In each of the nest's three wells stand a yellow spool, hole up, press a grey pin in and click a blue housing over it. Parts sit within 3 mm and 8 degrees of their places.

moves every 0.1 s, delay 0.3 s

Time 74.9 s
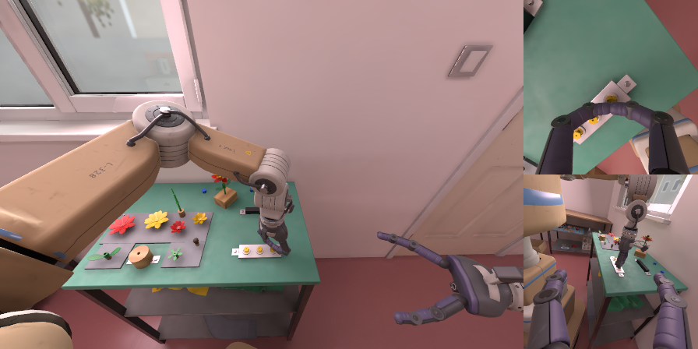C537 R566591291406521527523481595126t500426646i500574647e628580217 L509627325505600505574500433000t500506629i500494630e458533323

L497487503500499500500t500499498i500504496
L494479514500497500500t500507500i500495499
L490477527501495499500t500509501i500491501
L486482539501492499500
L484491545501489499500
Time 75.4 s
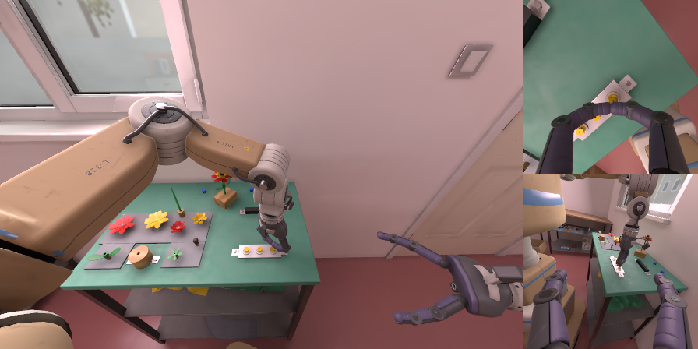C537 R566591291406521527523481595126t500426646i500574647e628580216 L509624327505600505575500433000t500507629i500494630e457531322

L484496548501487499500
L484498547502488499500i500499500
L486500541502490500500
L489502535502491500500
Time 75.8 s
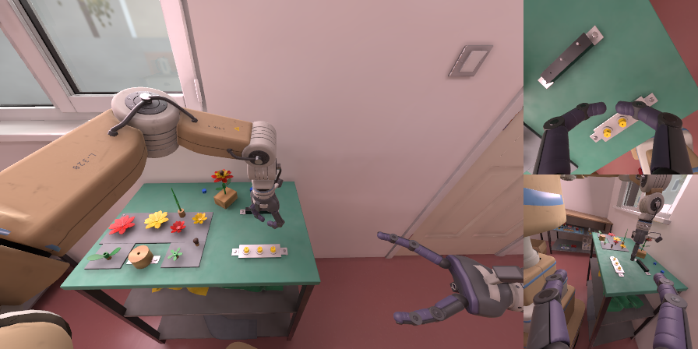C537 R566591291406521528523481595126t500426646i500574647e628580216 L503618344505600506583499444012t500515630i500486631e452528323

L493506526502494499500
L495510518
L497510510501500500500
L499507503
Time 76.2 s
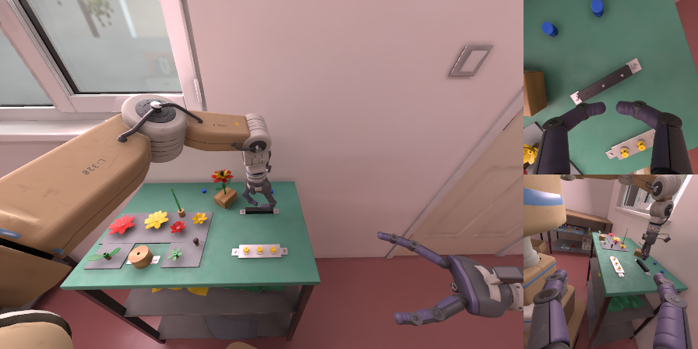C537 R566591291406521528524481595126t500426646i500574647e628580216 L498619361504600509590500457013t500515630i500486631e454530323

L499504499
hold
hold
hold
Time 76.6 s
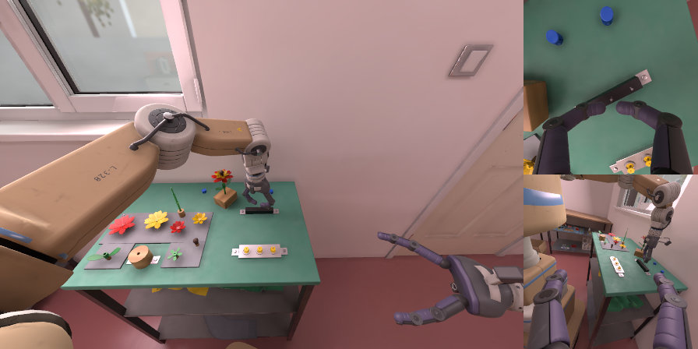C537 R566591291406521527523481595126t500426646i500574647e628580216 L498623365505599509590500457013t500515630i500486631e457534323

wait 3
L499501500
L500503501
L500504500
L499503499500500500500
L499503499
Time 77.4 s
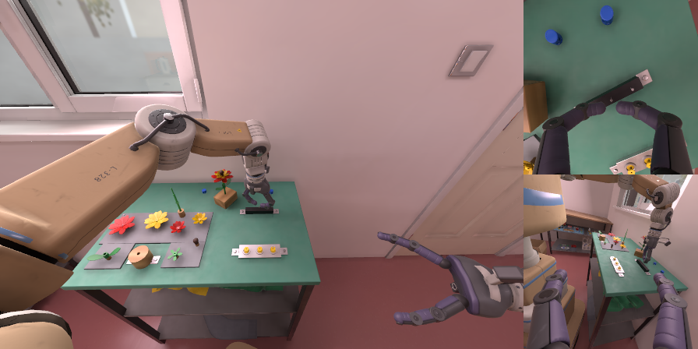C537 R566591291406521527523481595126t500426646i500574647e628580216 L498624366505599510591500457013t500515630i500486631e457535323

L499503499
hold
L498500498
hold
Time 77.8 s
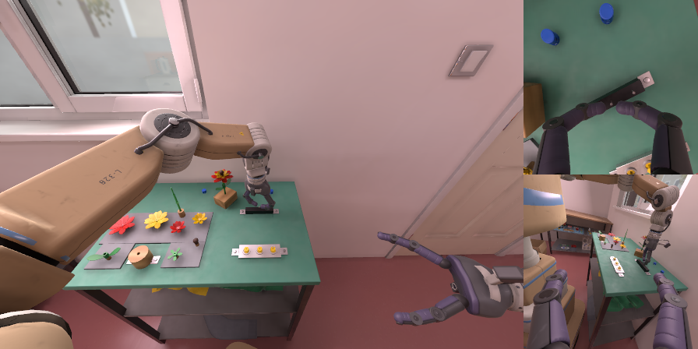C537 R566591291406521527523481595126t500426646i500574647e628580216 L498626366504599509591500458013t500515630i500486631e458536323

hold
hold
hold
hold
